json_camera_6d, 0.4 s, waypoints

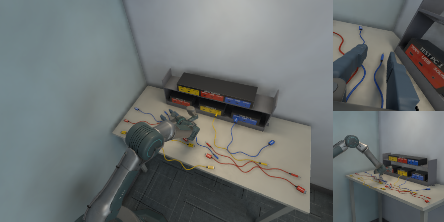R 23 7 1149, -43 -41 80, 83 -53 18, 52. Base. Camera 945, -13 -63 -77
{"arm": {"position": [0.023, 0.007, 1.149], "rotation": [-0.347, -0.745, -0.569, 0.832, -0.525, 0.180], "gripper": 0.052}, "base": [0.000, 0.000, 0.000]}

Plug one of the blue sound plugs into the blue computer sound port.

{"arm": {"position": [0.003, -0.002, 1.188], "rotation": [-0.362, -0.737, -0.570, 0.811, -0.551, 0.198], "gripper": 0.015}, "base": [0.000, 0.000, 0.000]}
